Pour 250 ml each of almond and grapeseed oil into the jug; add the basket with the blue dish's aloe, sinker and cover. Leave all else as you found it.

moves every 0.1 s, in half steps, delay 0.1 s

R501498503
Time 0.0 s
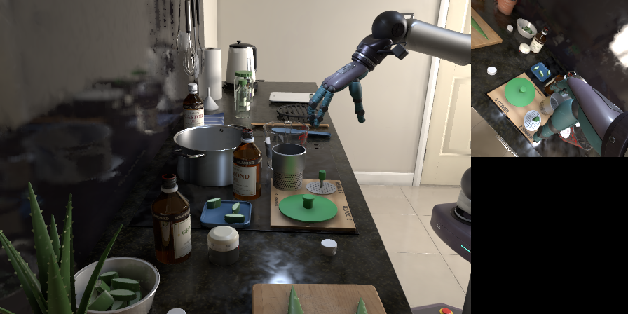C521 R558575508500600500402500478096t515488623i521606624m504606625r487607622l472604602e667546540

B502503500
B506512500
B513525500
B519538500
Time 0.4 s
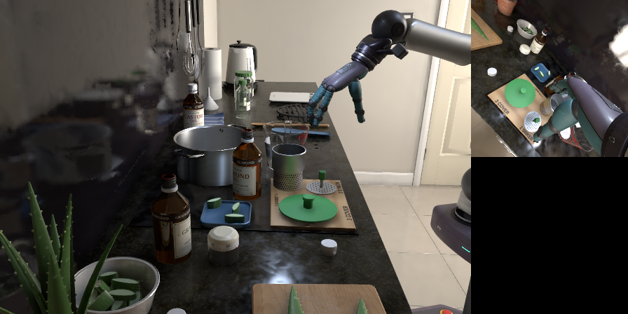C521 R558575506500600500402500478096t515488623i521606624m504606625r487607622l472604602e667546538

B524547500
B527553500
B529556500
R502500501 B529556500
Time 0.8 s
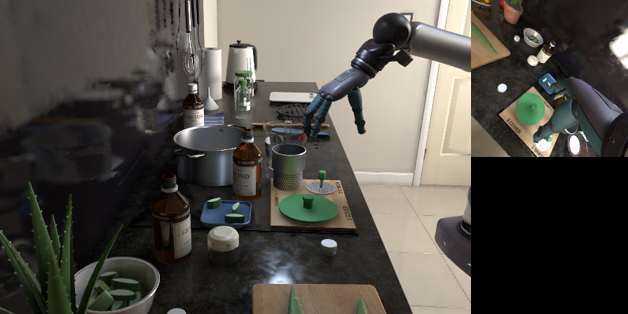C521 R552575483500600500402500478096t515488623i521606624m504606625r487607622l472604602e661546518

B527553500
B524547500
B520538500
B514527500
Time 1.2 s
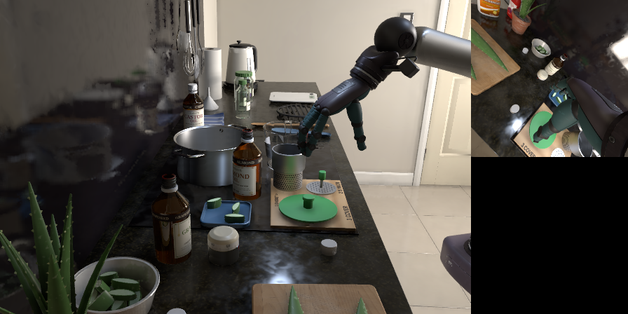C521 R546575459500600500402500478096t515488623i521606624m504606625r487607622l472604602e655546494

B507515500
hold
hold
hold
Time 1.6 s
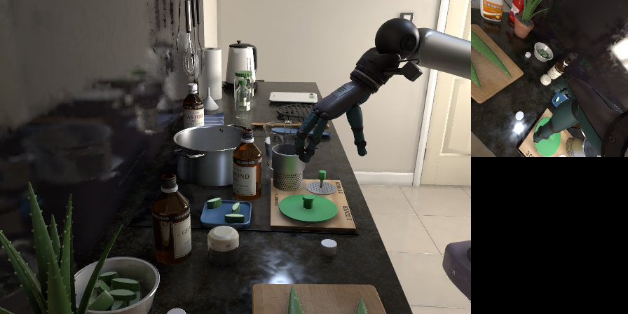C521 R544575454500600500402500478096t515488623i521606624m504606625r487607622l472604602e653546485

hold
hold
hold
hold
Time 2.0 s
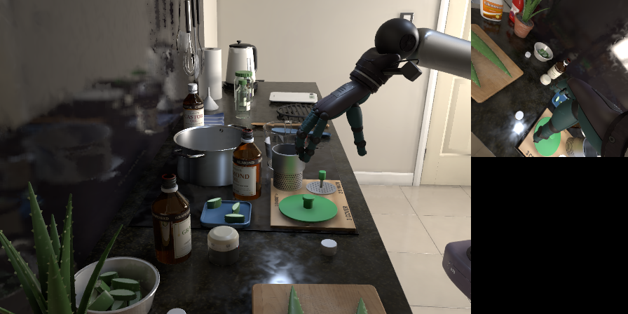C521 R544575454500600500402500478096t515488623i521606624m504606625r487607622l472604602e653546486

R500500506500508500500t500505501i500495501m500495500r500495500l500497502
R496502511500516500500
R492506516500530500500i500494501m500495500r500495500l500497502
R488508521499538502500t500503501i500499500m500499500r500496500l500497502
R485510525499544502500t500509502i500496501m500498500
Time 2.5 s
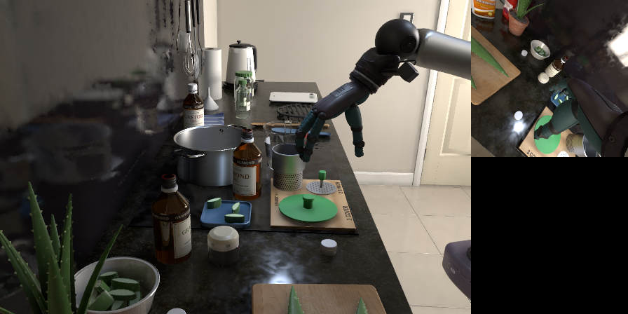C521 R544576455500600500401500486093t515493624i521600625m504602625r488602622l472601604e653546485

R485510525499546502500t500501500i500501500m500499500
R487510525498548499500t500507501i500496501m500498500
R487508525498548499500t500512501i500493501m500496500
R487508525499548502500t500519501i500490501m500495500
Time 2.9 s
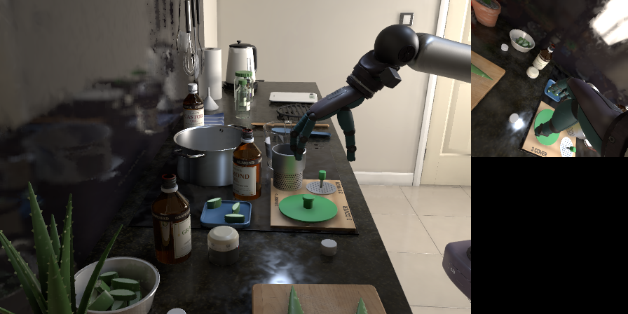C521 R541578458500600500401500513087t515497625i521599626m504600625r488599622l472599605e651547484

R485510525499548502500t500494499i500503499m500499500
R488508523499548502500
R488508523500548500500m500502500
R488508523500548500500
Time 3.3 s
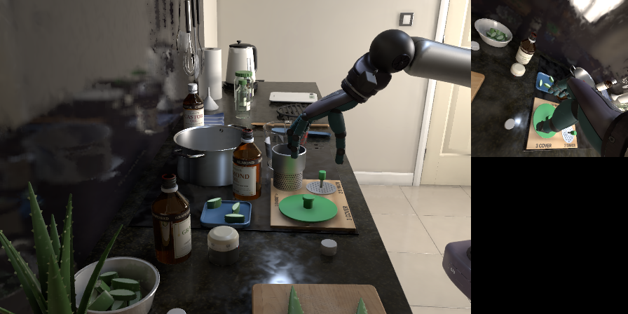C521 R538580462499600499408499540081t515501626i521596626m504597625r488599622l472599605e648547483

R488508523500548500500
R488510523499548502500
R488510523499546502500
R487510525499546502500
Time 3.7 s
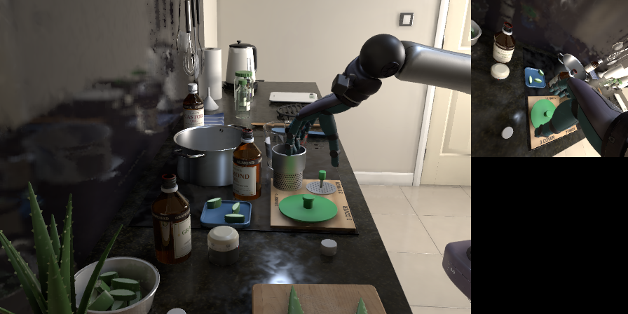C521 R536581466498600499423499564088t515495625i521598625m504598625r488599622l472599605e642548479

R487510525499546504500
R487510525501548504500
R487510525502548507500
R487510525501546509500
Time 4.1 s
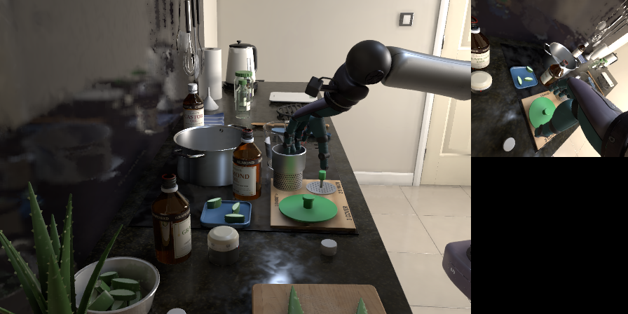C521 R533583470496600499444499583088t515495625i521598625m504598625r488599622l472599605e636550476

R486510527502546511500
R486510529504546514500
R486512527503544516500
R486512527504544518500
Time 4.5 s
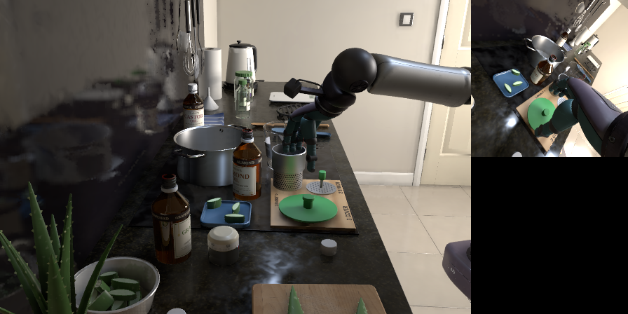C521 R530585474490600502469495595088t515495625i521598625m504598625r488599622l472599605e630553472

R486512527506542519500
R486512527507542522500
R485514526509540522500
R486512527510540525500
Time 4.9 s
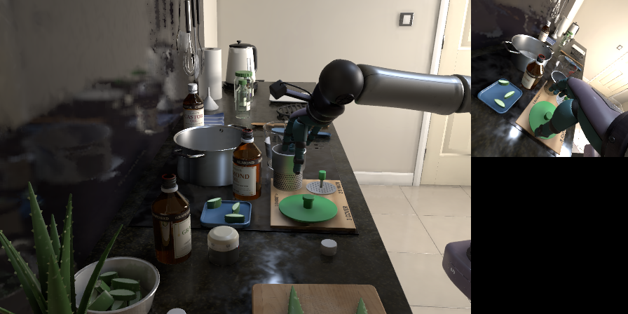C521 R527587479481598509495490599088t515495625i521598625m504598625r488599622l472599605e626555469

R487514525510538527500
R487512525512536527500
R488514523513536530500
R488512523515534531500
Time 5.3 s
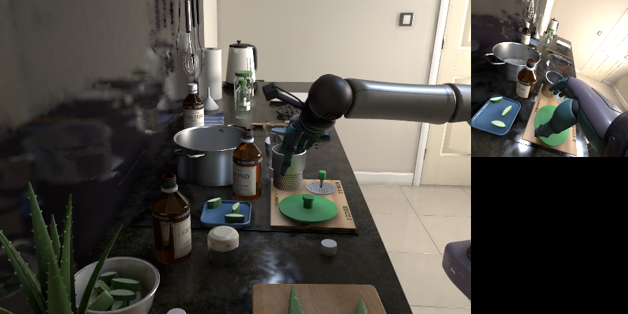C521 R524589483470593521519485597088t515495625i521598625m504598625r488599622l472599605e623557466

R488514523515534531500
R488512523515532531500
R488514523517532531500
R488514523517532531500
